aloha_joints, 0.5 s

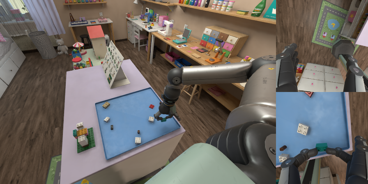R joints 104 78 -121 125 -73 -8 -114, 372 -384 75, 1 0 -100, -35 -94 -1, 19, tips 0 -19 129, 23 90 139, 0 17 131, -23 90 139. L joints -8 139 -13 99 -57 44 -159, 420 555 332, 0 0 -100, 0 -100 0, 126, tips 0 76 145, 23 -74 147, 0 -74 147, -23 -74 147. Torso joints 722. Base. Head -32 43. Camera 122 -44 674, 62 -38 -69, -52 -85 0
[-0.131, 2.424, -0.219, 1.735, -1.003, 0.766, -2.784, 1.00, 0.000, 0.076, 0.145, 0.023, -0.074, 0.147, 0.000, -0.074, 0.147, -0.023, -0.074, 0.147, 1.824, 1.356, -2.118, 2.185, -1.283, -0.134, -1.991, 0.15, 0.000, -0.019, 0.129, 0.023, 0.090, 0.139, 0.000, 0.017, 0.131, -0.023, 0.090, 0.139, 0.722, 0.000, 0.000, 0.000, -0.550, 0.759]

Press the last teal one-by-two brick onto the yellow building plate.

[-0.126, 2.430, -0.220, 1.733, -1.007, 0.775, -2.788, 1.00, 0.000, 0.076, 0.145, 0.023, -0.074, 0.147, 0.000, -0.074, 0.147, -0.023, -0.074, 0.147, 1.785, 0.922, -1.996, 2.168, -1.279, -0.043, -1.142, 0.03, 0.000, -0.012, 0.125, 0.023, 0.082, 0.144, 0.000, 0.006, 0.125, -0.023, 0.087, 0.142, 0.719, 0.000, 0.000, -0.001, -0.549, 0.759]
